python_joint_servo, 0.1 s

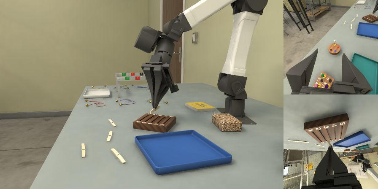R joints 10 -10 132 33 55 -51, 333 -184 63, 24 62 -75, -93 36 0, 2. L joints -54 9 127 62 28 54, 321 372 124, 63 -64 -45, -77 -58 -26, 75. Camera 342 460 217, 5 -98 -19, -100 -5 -1
right.servo_j([0.169, -0.167, 2.297, 0.581, 0.966, -0.898])
right.gripper.move(0.002)
left.servo_j([-0.934, 0.152, 2.216, 1.077, 0.486, 0.935])
left.gripper.move(0.075)

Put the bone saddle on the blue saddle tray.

right.servo_j([0.171, -0.172, 2.289, 0.593, 0.966, -0.898])
right.gripper.move(0.000)
